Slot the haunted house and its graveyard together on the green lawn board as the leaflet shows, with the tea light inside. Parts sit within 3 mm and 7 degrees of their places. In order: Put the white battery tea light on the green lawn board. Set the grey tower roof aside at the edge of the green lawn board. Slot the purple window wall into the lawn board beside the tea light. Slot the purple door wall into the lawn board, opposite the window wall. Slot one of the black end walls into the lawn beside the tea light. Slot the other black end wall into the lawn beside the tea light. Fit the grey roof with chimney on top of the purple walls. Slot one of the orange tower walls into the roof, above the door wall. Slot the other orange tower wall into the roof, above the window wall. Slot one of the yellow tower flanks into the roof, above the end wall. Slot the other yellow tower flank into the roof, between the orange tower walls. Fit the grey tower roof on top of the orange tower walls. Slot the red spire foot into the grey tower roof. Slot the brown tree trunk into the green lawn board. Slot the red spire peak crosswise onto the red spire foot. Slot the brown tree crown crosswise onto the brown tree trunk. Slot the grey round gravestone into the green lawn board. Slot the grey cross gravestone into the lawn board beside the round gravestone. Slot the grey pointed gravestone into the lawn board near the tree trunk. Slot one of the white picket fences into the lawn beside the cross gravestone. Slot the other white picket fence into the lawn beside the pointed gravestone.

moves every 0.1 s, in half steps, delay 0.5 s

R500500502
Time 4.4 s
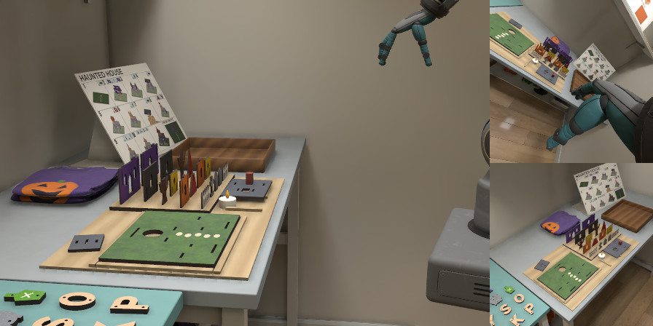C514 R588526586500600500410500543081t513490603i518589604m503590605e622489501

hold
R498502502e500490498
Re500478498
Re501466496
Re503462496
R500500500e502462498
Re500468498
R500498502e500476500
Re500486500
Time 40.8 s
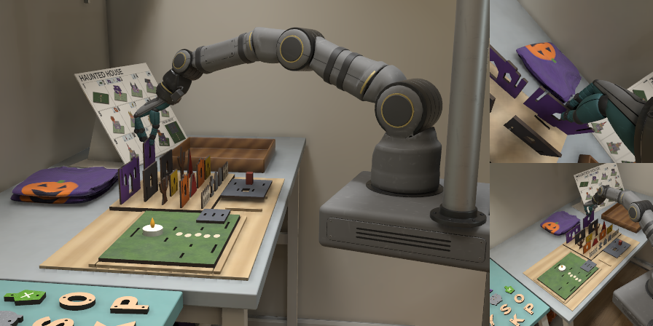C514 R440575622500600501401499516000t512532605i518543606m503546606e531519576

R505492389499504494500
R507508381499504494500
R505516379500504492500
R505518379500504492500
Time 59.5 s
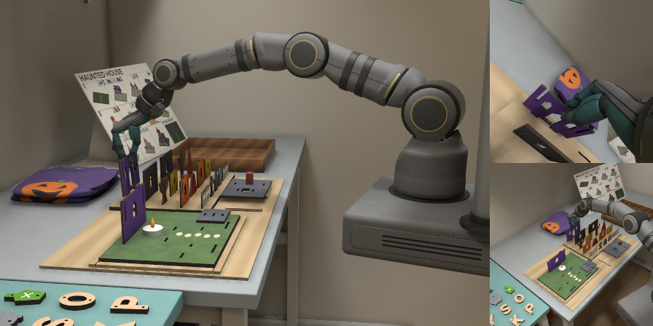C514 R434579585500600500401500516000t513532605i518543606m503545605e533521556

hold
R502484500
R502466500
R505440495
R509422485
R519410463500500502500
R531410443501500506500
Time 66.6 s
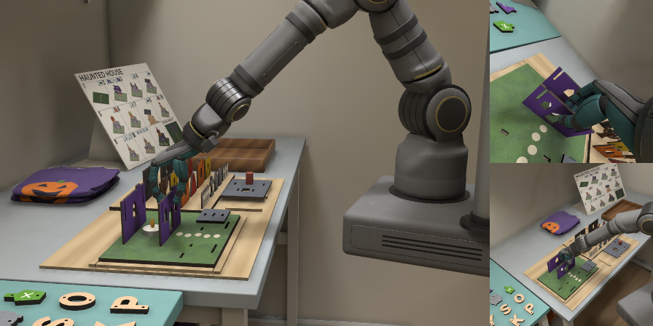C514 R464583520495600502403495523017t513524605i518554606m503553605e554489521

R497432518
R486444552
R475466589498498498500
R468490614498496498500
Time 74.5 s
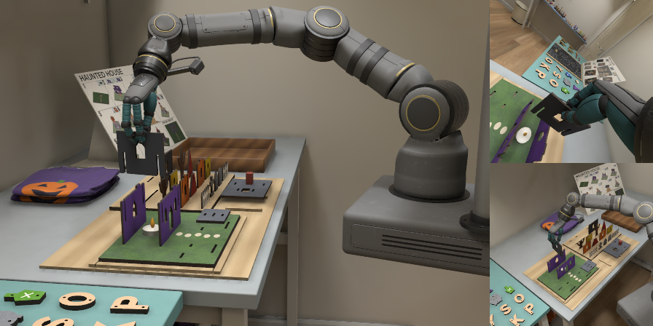C514 R453554518500600491460491409000t513532604i518545606m504546605e540510559

R502520500
hold
hold
hold
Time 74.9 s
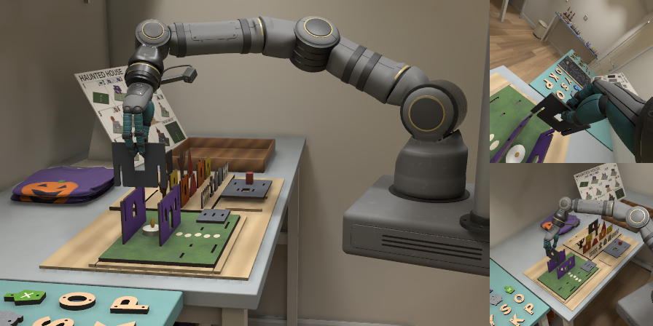C514 R454558509501599490477490403000t513532604i518545606m504546605e534515554

hold
hold
R502498502
R501498504
hold
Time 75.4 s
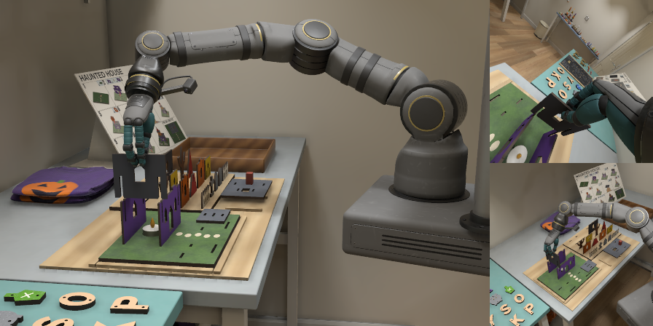C514 R454562508501599489477490403000t513532604i518545606m504546605e534517555

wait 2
R502512500502502500500
R502526500
R502538502
R502542502
R502540502
R502536502
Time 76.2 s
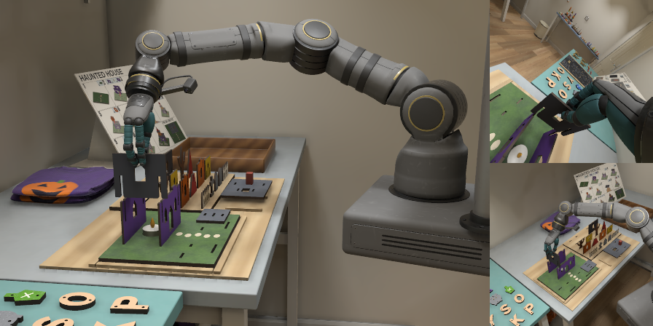C514 R455561509501599489477490403000t513532604i518545606m504546605e534517555

R500528502500500502500
R500520502
R502512500
hold
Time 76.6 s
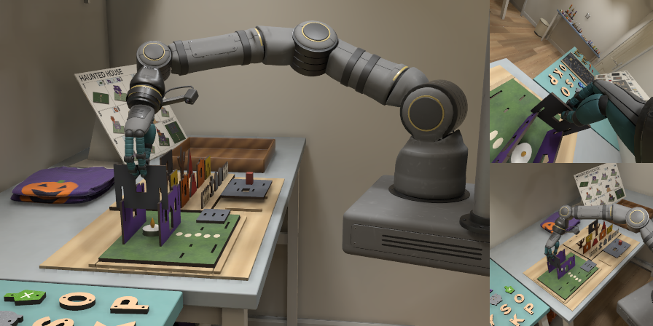C514 R455568509501600490476491403000t513532604i518545606m504546605e534518556

hold
hold
hold
R500508500502500498500
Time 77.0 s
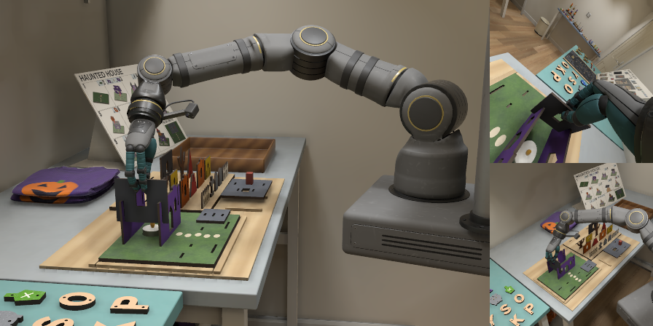C514 R455573509500600490476491403000t513532604i518545606m504546605e533520557

R500516500505500497500t502506498i500494498
R500528502
R500532502
R502530502
R502524502
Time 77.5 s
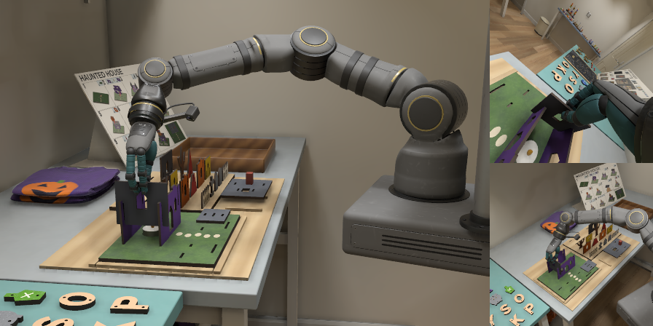C514 R455574509500600490476491403000t513533604i518545606m504546605e533520557

R502516502
R500512502t501505499i499496499
Rt500501500i500499500m500499500
Rt500499500i500501500m500501500
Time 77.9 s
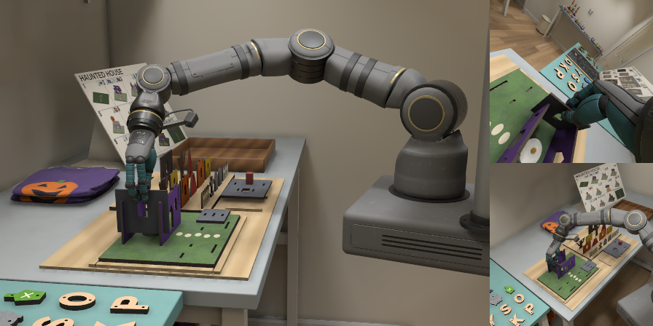C514 R455579509501600492476493403000t513532604i518544606m504546605e532521556

R502500502t500499500i500501500m500502500
Rt500498500i500504500m500502500
Rt500497500i500503500m500503500
Rt500494500i500507499m500506500
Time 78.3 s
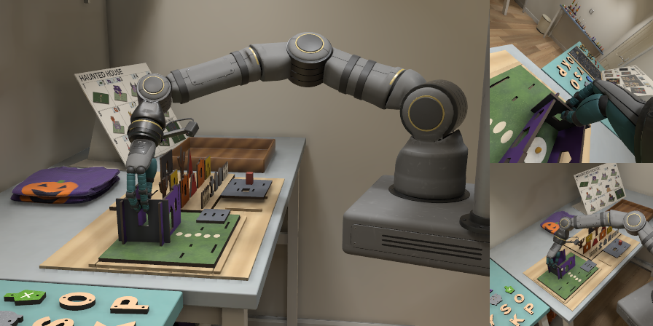C514 R455583509501600492476493403001t513532604i518545606m504546605e532523557

Ri500507499m500505500
Ri500505499
hold
hold
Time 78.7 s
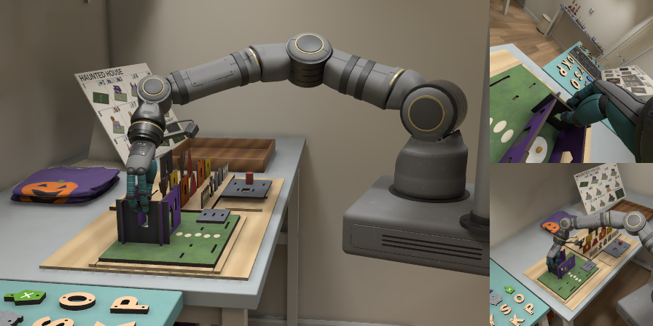C514 R455583509501600492476493403004t513531605i518547606m504548605e532523557

Ri499500500
hold
hold
R500484502
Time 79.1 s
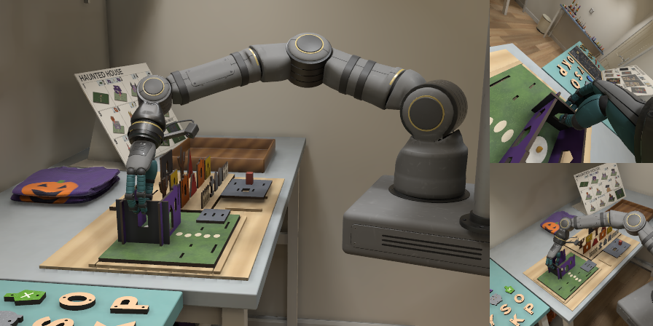C514 R455583509501600492476493403015t513526605i518553605m504553605e532523557

R499466504
R499444514500504500500
R500436531500508500500
R499448559500520498500e526474525
R498472583502530498500e535478539
R499490602502540498500
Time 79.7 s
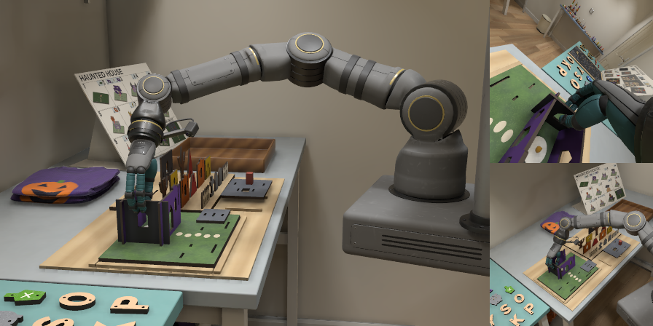C514 R455582509501600492476493403016t513525605i517554605m504554606e532523557

R498500606502542498500
R497502607502542498500
R498502606502542498500
R498502606502542498500
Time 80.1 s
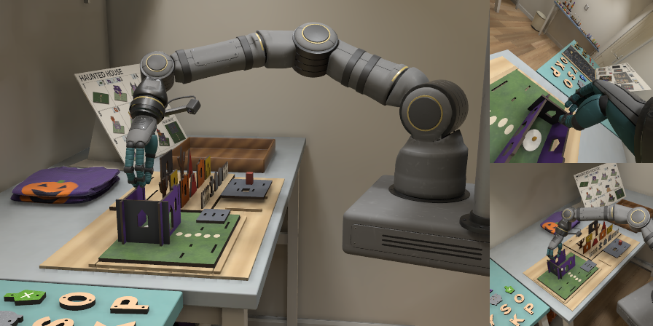C514 R454572516501600493468493405016t513525605i517554605m504554606e535518558

R498502606502542498500
R497502607502542500500
R498502606502542500500
R498502606502542498500
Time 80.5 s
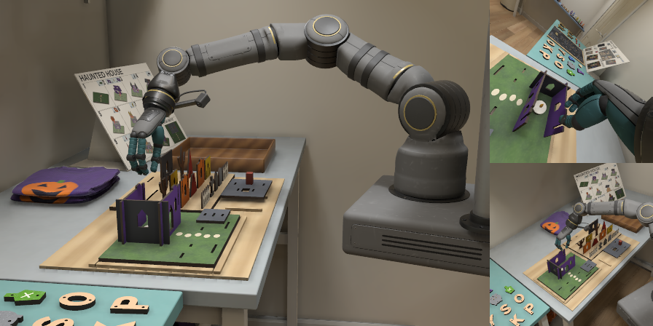C514 R454572535500600494445495417016t513525605i517554605m504554606e542514566

R498502606502542498500
R496502605502542498500
R496502605504544499500
R498504606504544499500
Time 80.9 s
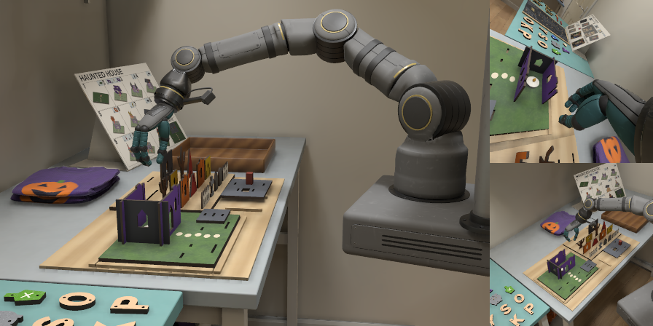C514 R453572555499600495424496435016t513525605i517554605m504554606e547512570

R498502606504542499500
R498502606502542498500
R496502605502542498500
R496502605502542498500
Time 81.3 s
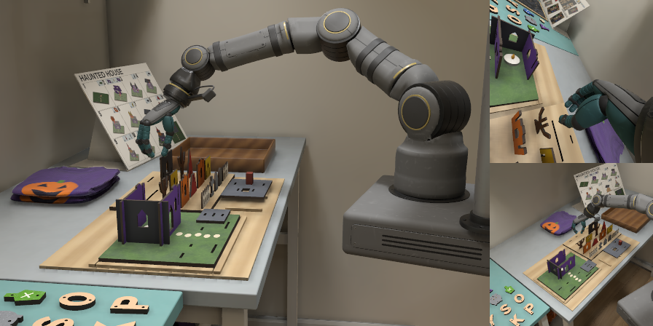C514 R453573574499600496409498458016t513525605i517554605m504554606e550511573

R496504603504542499500
R498508595504538501500
R498514583504532501500
R500524555502520500500
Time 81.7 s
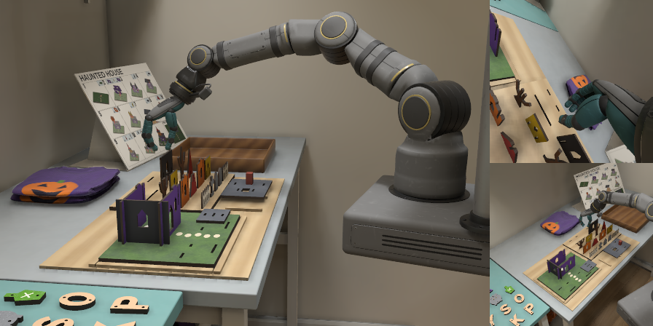C514 R452573594500600498401500484016t513525605i517554605m504554606e550513573

R499530524
R499522506
R500510500
R500502500
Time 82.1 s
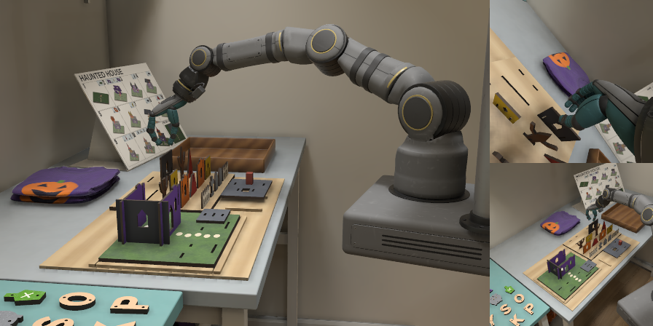C514 R452575612500600499400500509016t513525605i517554605m504554606e546519574

hold
hold
R500500500500502500500
hold
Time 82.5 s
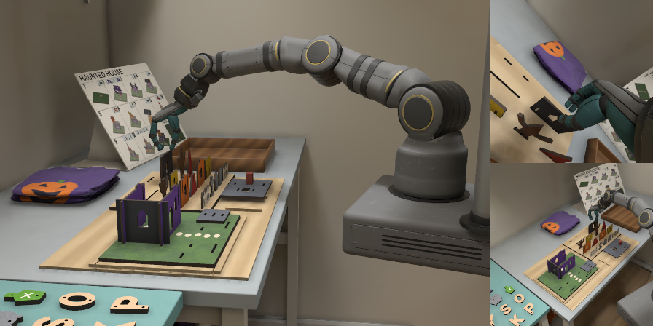C514 R451579617500600500401500516016t513525605i517554605m504554606e544525575

R500512500
R500524500
R500532500
R500530500
R500520500
hold
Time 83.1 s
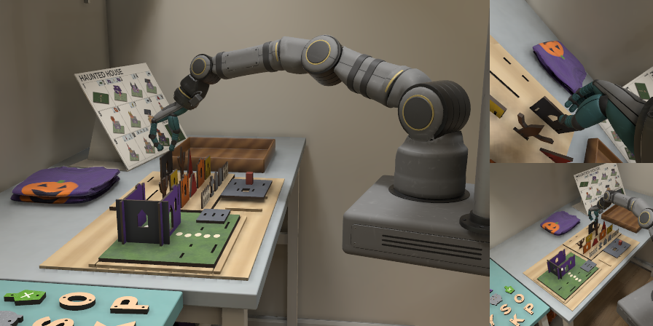C514 R451579617500600500401500516016t513525605i517554605m504554606e544525574

hold
Rt500504500i500498500m499497500
Rt500506500i500496500m499495500
Ri500495500m500494500
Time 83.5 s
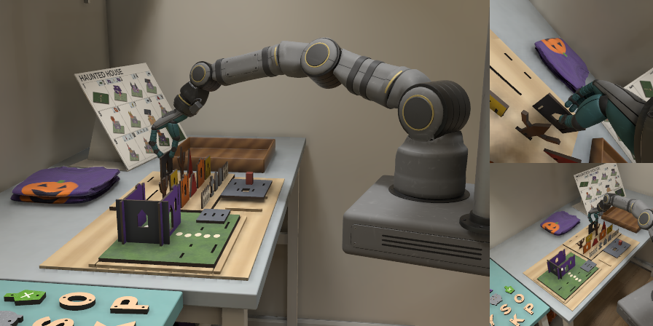C514 R451584617500600500401500516016t513525605i517554605m504554606e543526575

Rt500506500i500495500m500494500
Rt500505500i500495500m500494500
Rt500505500i500495500m500494500
Rt500501499i500495500m500499499
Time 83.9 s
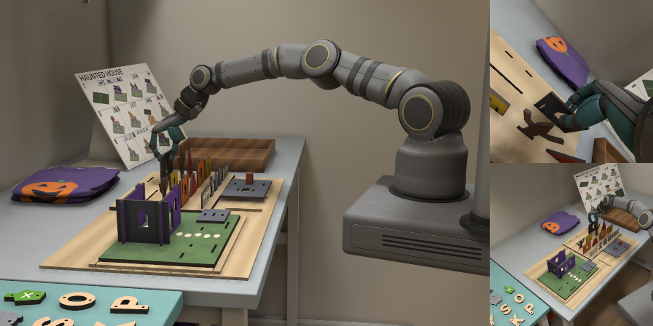C514 R451585617500600500401500516014t513526605i517553605m503553606e543527575

Rt500503499m500498499
Rt500508497i500498498m500497498
Rt501510497i500498498
R502498500i500498498
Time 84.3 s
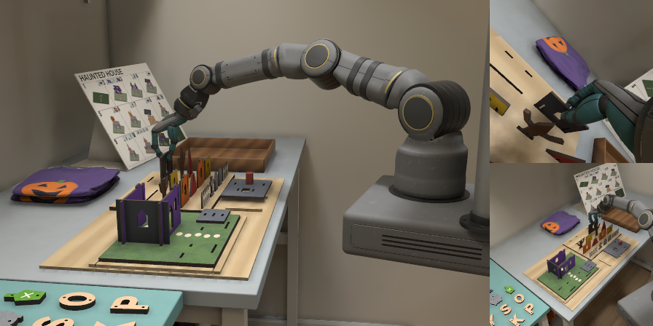C514 R451585617500600500401500516002t513532605i517547605m503546606e543527575

R502488500i500497499m501496499
R500478500i500496499
R500472500t501507498m501495498
R500470500
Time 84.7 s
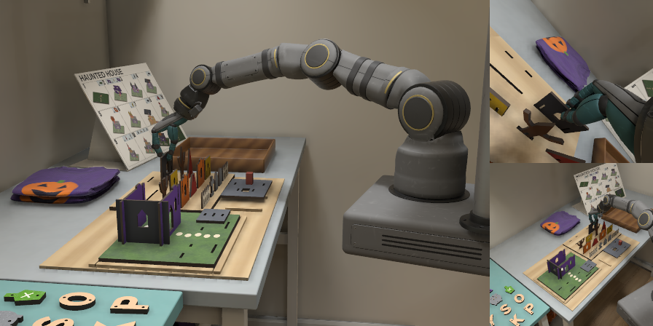C514 R451585617500600500401500516001t513532605i518545605m503545606e543527575

hold
R500488500
hold
hold
